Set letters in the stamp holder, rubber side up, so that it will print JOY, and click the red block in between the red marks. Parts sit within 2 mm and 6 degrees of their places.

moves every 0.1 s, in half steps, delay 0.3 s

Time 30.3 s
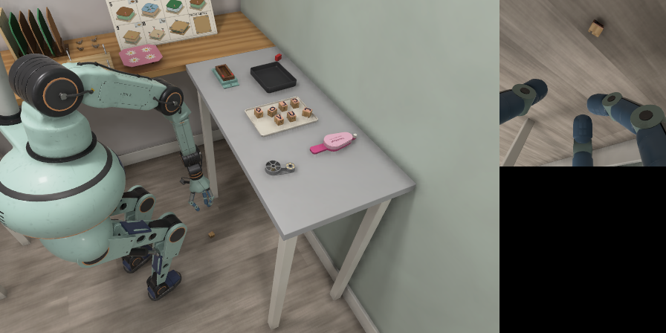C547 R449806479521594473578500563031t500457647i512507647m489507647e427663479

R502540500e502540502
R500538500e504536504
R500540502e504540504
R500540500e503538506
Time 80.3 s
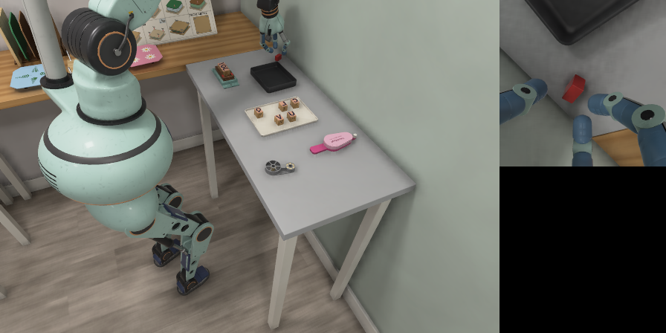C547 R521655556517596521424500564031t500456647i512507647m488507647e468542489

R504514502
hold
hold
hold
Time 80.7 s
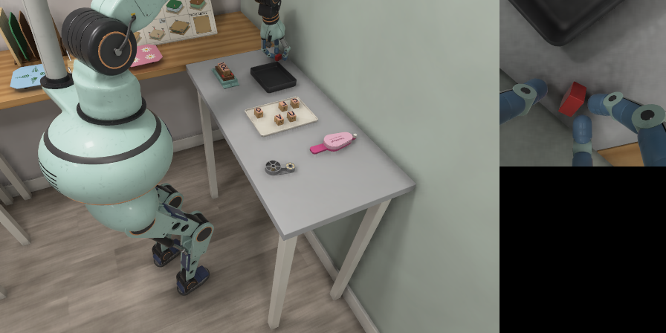C547 R522661557518596520425500566031t500456647i512507647m488507647e470547491

Rt500507501i495497499m506497498
Rt500504502
Rt500505502i495497498m506497498
Rt500506501i495497498m505498498
Rt500508500m503498499
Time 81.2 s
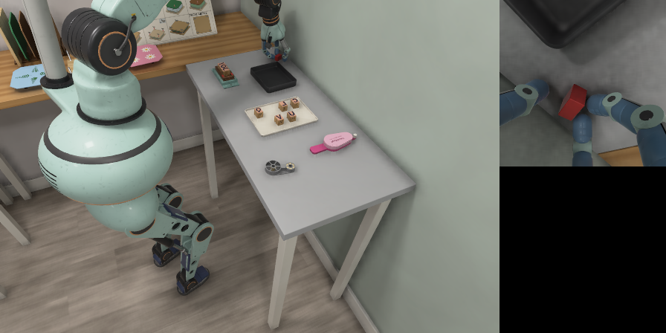C547 R522661558518596520425500566023t500461648i509505646m492505646e470547491

Rt500509500
Rt500509499
Rt500509499
Rt500509499
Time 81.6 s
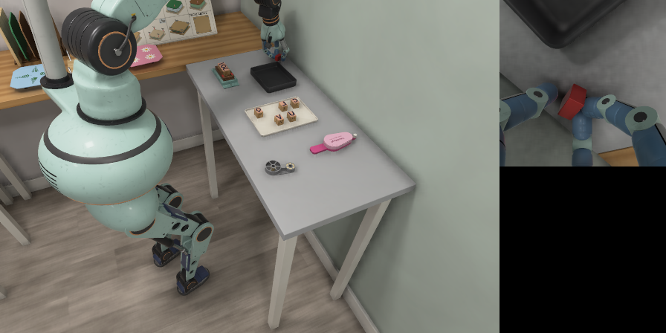C547 R522661558518596520425500566014t500469649i507503645m494503645e470547491

Rt500509499
Rt500510498
Rt500512496
R498500500t500514494m504497497
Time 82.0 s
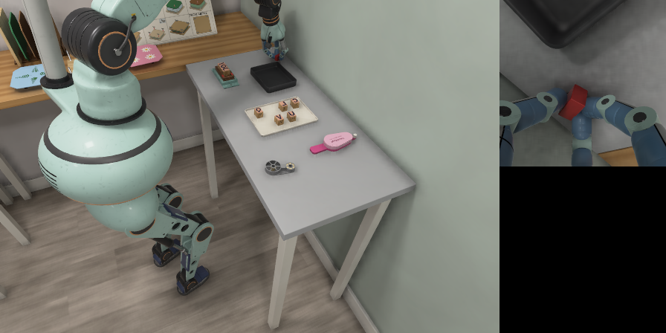C547 R522661558518596520425500566009t500477649i507504646m494503646e470547491

R490492499500504500500t500514494i494495496m506495496
R478484496500512500500t500515493i494492495m506493495
R460486495500528500500i495491495
R447494491500542500500m504494497
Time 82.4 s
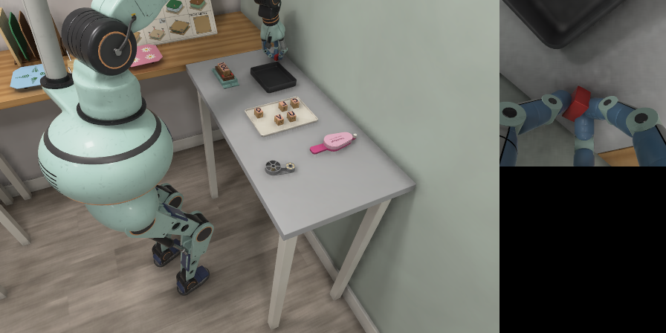C547 R521660557518596520426500567009t500480648i507506646m494506646e469546491

R441500491500544500500i496493497m504494497
R444502493500540500500
R462510495500528500500
R482516496500514500500
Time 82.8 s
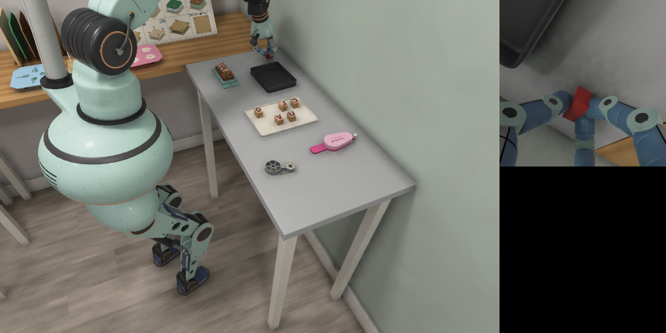C547 R511659555523596515446500584008t500481648i507506646m494506645e463540492

R494514498
R498504500
hold
hold
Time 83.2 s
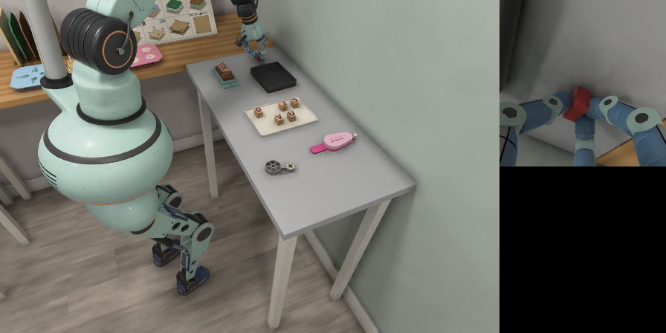C547 R506661554525596512458500591008t500481648i507506646m494506645e460540494

Rt500495499i504502500m496502500
Rt500496499
Rt500496499
Rt500495499i504502500m496502500
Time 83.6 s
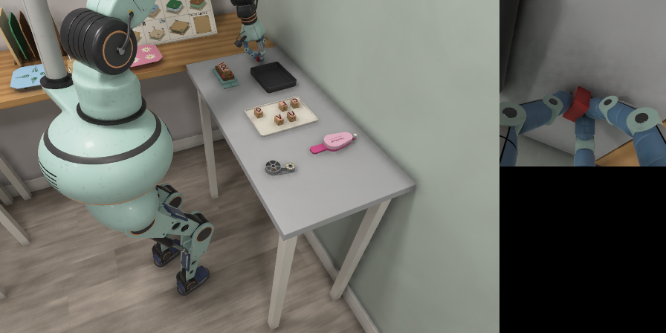C547 R506661554525596512458500591009t500480648i507506646m494506645e460540494

Rt500494499i501500500
Rt500492500m498500501
Rt500491501i500499501
Rt500490501m500498501
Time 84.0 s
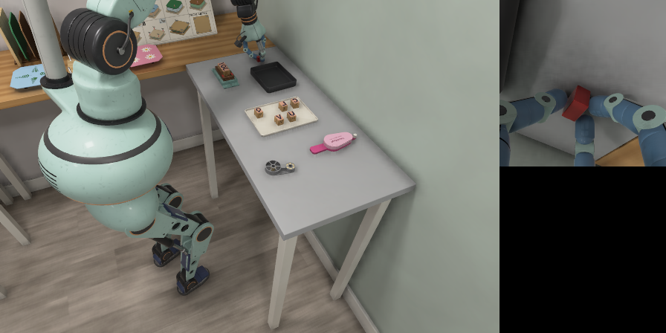C547 R506661554525596512458500591020t500473646i512508646m489508645e460540494

Rt500491500
Rt500492500i500499500m500499500
hold
Rt500497500
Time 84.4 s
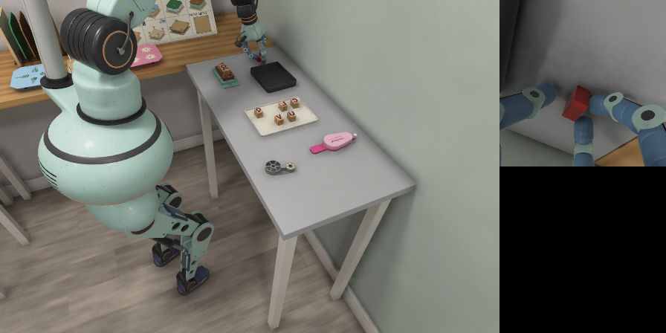C547 R506661554525596512458500591028t500462647i512508647m488507646e460540494

R500498500
R500482500500502500500
R500468500500506502500
R500472500498524506500
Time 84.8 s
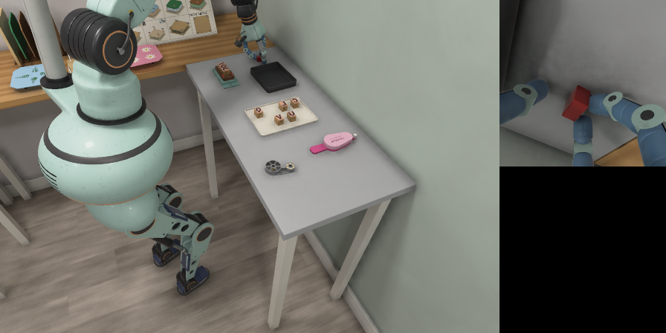C547 R506661554525596512458500591031t500457647i512507647m488507646e460540494

R504482502497544508500
R504486502497562510500
R506488501499572514500
R506488501501576514500
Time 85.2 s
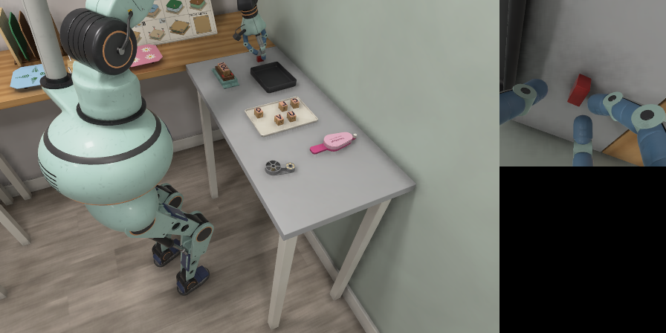C547 R506655554524597506475500597031t500457647i512507647m488507646e459538493

R508490501503578514500
R510492499505578512500
R512492499507578513500
R514496497509576513500
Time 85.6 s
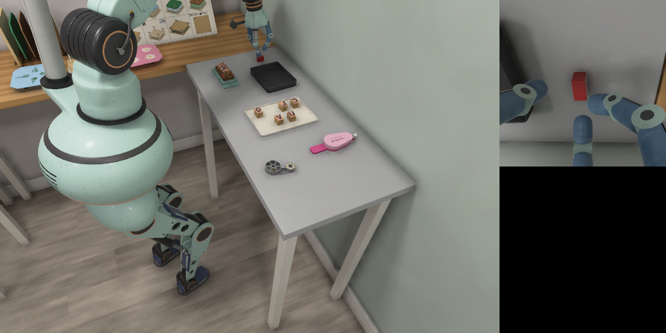C547 R507653554514599496533500594031t500457647i512507647m488507646e462543495

R514498497509572509500
R514498497507560507500
R512500497508546505500
R508502499506524502500
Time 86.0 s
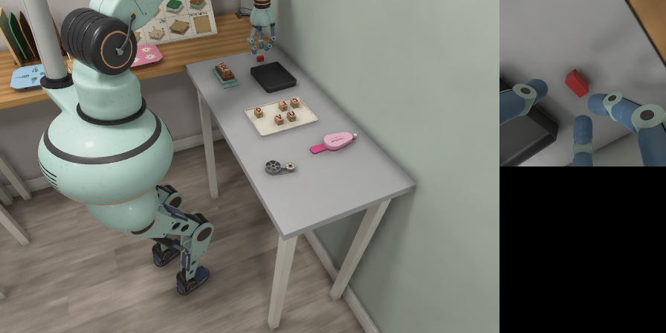C547 R509652554503600497579500561031t500457647i512507647m488507646e466546494

R502500500502506500500
hold
R500500500500500500500
R500502500
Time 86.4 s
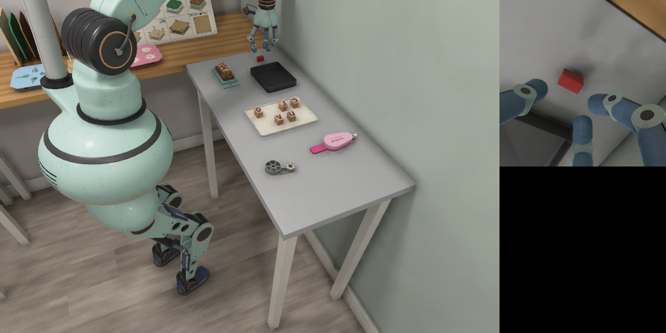C547 R511651554500600500591500542031t500457647i512507647m488507646e467546493

R498514502
R498528504
R498534502
R498534502
R498528500
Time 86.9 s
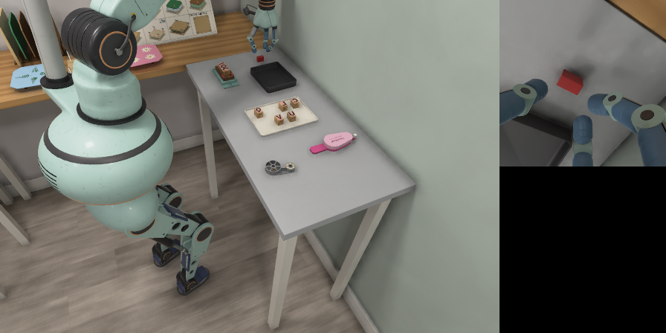C547 R511654554500600500591500542031t500457647i512507647m488507646e468548493

R500518500
hold
hold
hold
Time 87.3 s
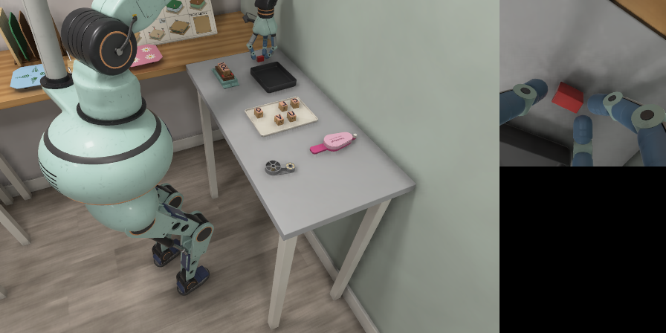C547 R510660554500600500591500542031t500457647i512507647m488507646e468551495

Rt500508500i495497498m505497499
hold
Rt500508500i495497498m505497499
Rt500508500i495497498m505497498
Rt500508500i495497499m505497498
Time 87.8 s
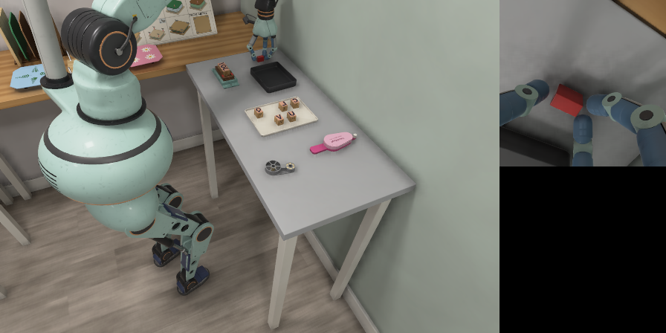C547 R510661554500600500591500542022t500462647i509505646m491505646e468551495

Rt500508500m506496497
R500502500t500510499
Rt500512497i494495497m507494495
Rt500514496i493494495
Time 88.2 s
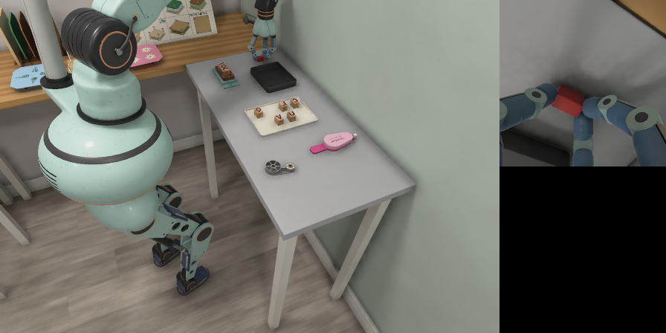C547 R510660554500600500591500542017t500466648i507505646m493505646e468551495

Rm506492495
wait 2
R502480500
R500458498
R491440489
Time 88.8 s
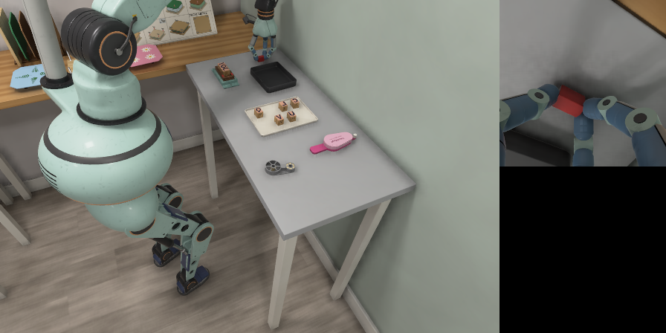C547 R510661554500600500591500542016t500468648i506505646m493505646e468551495

R478432474
R460446450
R446470431
R438488421
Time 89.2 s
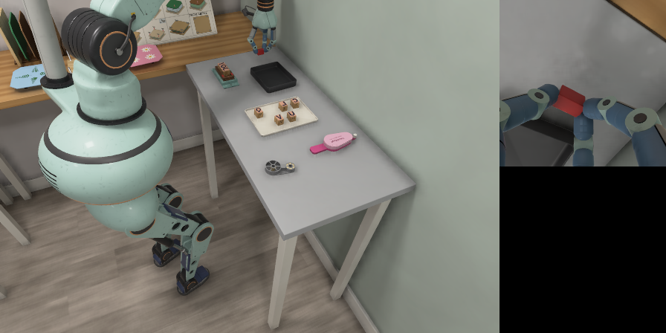C547 R508649551500600501591500542016t500468648i506505646m493505646e466541491

R436498420
R435504418
R436506420
R446508431
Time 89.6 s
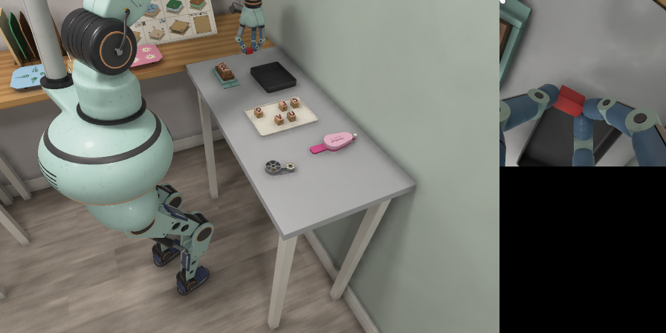C547 R495645535500600501591499542016t500468648i506505646m493505646e459525481

R453512440
R465518457
R478518472
R489512487
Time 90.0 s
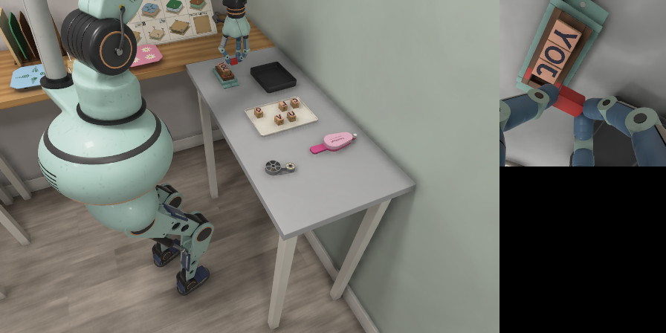C547 R483647519500600501591499542016t500468648i506505646m493505646e454516475

hold
hold
hold
R500502500
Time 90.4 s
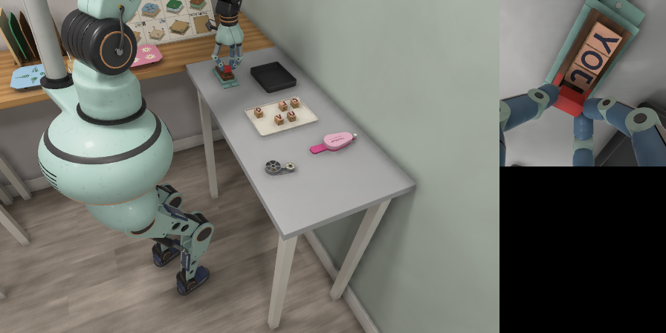C547 R480650515500600500591500542016t500468648i506505646m493505646e453515474

R500506500500498500500
R500508502
R500510502
R498512502
R498512502
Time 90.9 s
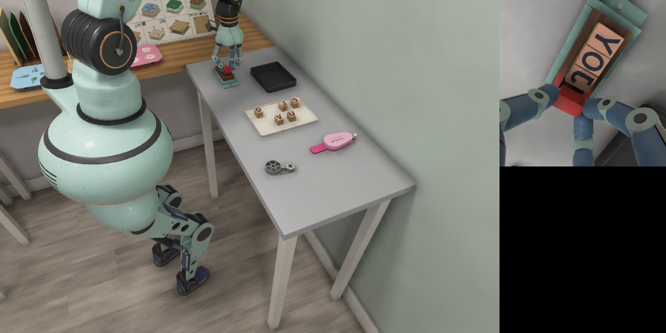C547 R480651515500600500590500543016t500468648i506505646m493505646e454516475

R500510502
R500510500
R500512500
R500510500
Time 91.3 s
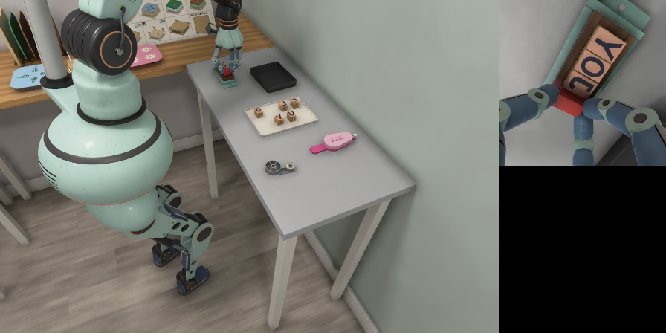C547 R480653516500600500590500543016t500468648i506505646m493505646e454518476

hold
hold
Rt500498500i500499499m500498499
Rt500492500i504502500m496502500
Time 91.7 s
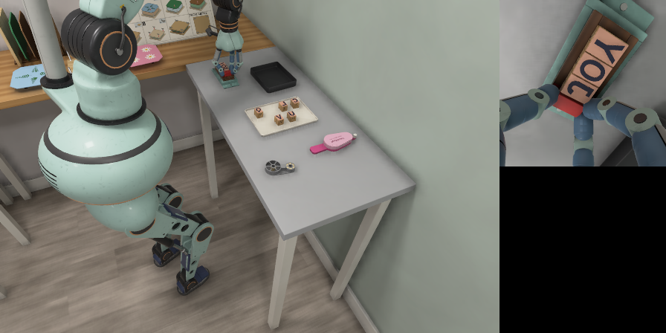C547 R480655516500600500590500543016t500468648i506505646m493505646e455519477

Rt500493499
Rt500494499
Rt500492499i503502500m497502500
Rt500492500i502501500
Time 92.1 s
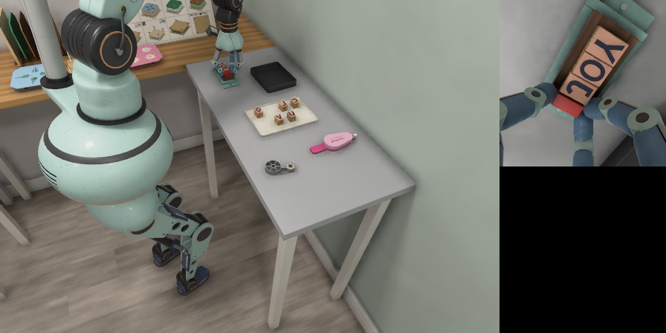C547 R480655515500600500590500543024t500462648i508506645m491506646e455519477

Rm499501500
Rt500499500
Rt500502500i500499501m500499501
Rt500503499
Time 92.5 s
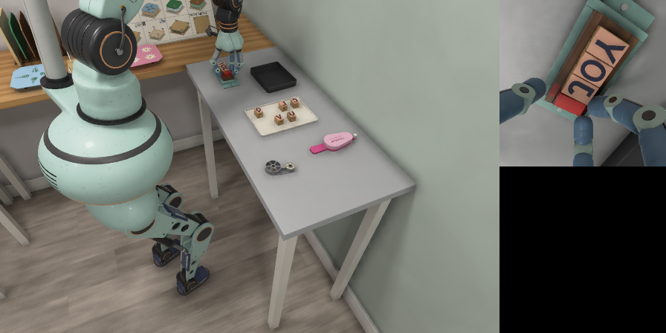C547 R480655515500600500590500543033t500454647i511508646m488507646e455519477

Ri500499501
hold
R500498500t500501500
R502484500
R506472502
R517478507
R529490512
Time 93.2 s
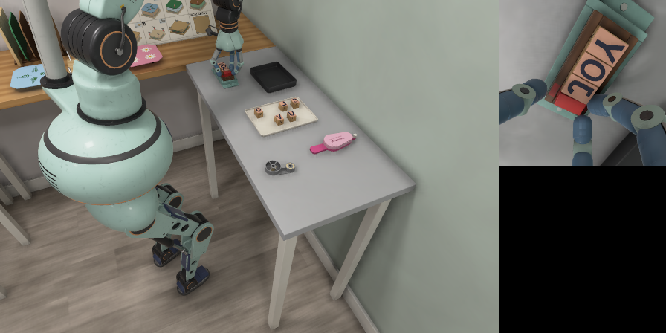C547 R480654516500600500590500543031t500457647i511507647m488507647e455518477

R533502513
R527512510
R513514507
R504512502
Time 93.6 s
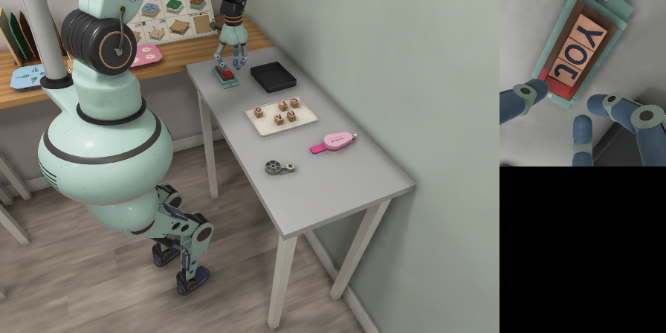C547 R485651518500600500590500543031t500457647i511507647m488507647e456518476

R500510500
R500508500
R500508500
hold
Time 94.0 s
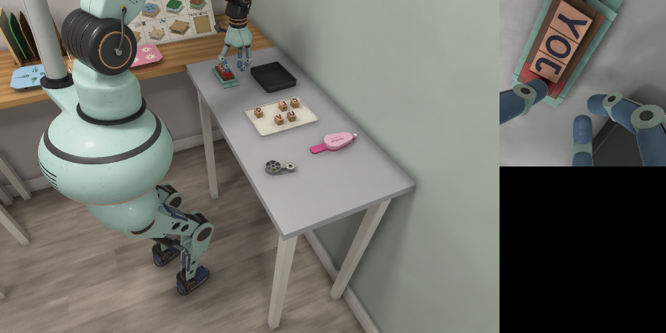C547 R487653519500600500590500543030t500457646i511507647m488507647e458520477

hold
R500484500t500504500i524513500m477513500
R496456502t500492501i534519500m469518501
R481430510t500483500i535520500m465520500
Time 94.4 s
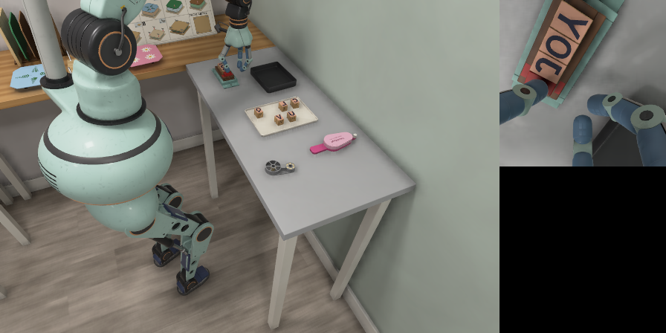C547 R487653519499600500590501543030t500457646i511507647m488507647e458521478

R466414519t500483500i524514499m475514499
R454418526
R447432530m494504499
R456448526
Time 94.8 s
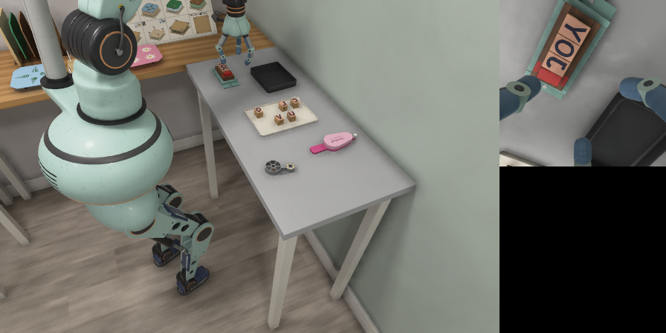C547 R483639521500600501590500543092t500444647i546527648m454526648e451513472

R468464519t500499500
R483482511
hold
hold
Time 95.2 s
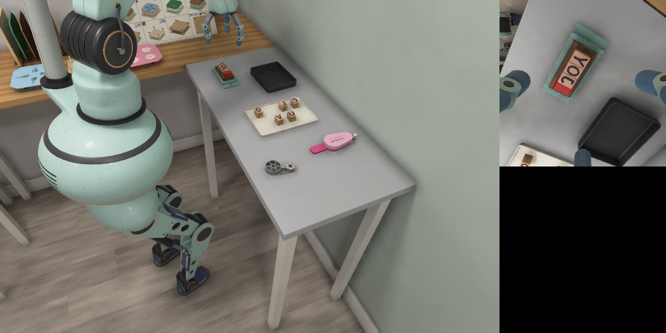C547 R474627526500600500590499543103t500441647i551530647m449530647e443508468

hold
hold
hold
hold
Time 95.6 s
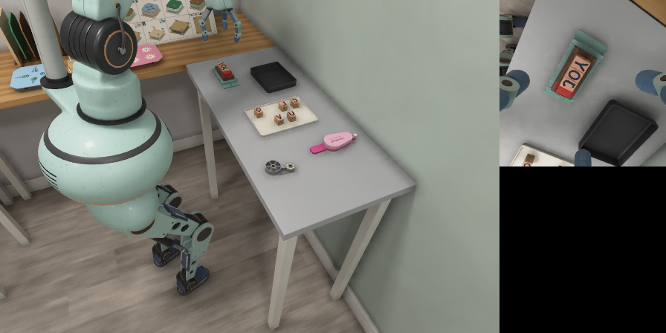C547 R473627526500600500590500543103t500440647i551530647m448530647e443507468

hold
hold
hold
hold
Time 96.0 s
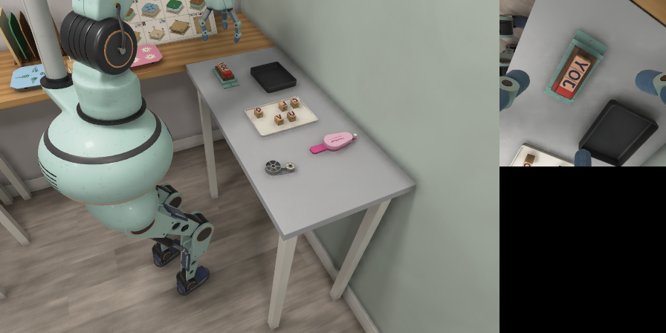C547 R473627526500600500590500543103t500440647i551530647m448530647e443507468

hold
hold
hold
hold
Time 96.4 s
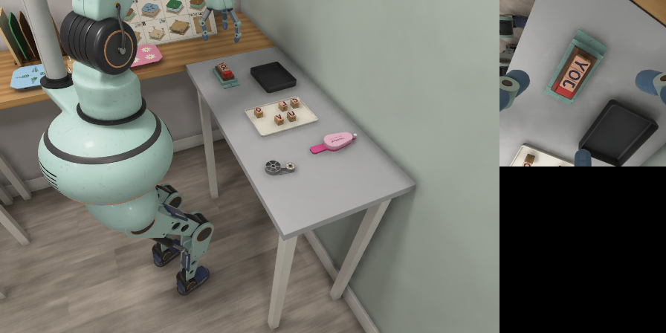C547 R473627526500600500590500543103t500440647i551530647m448530647e443507468

done
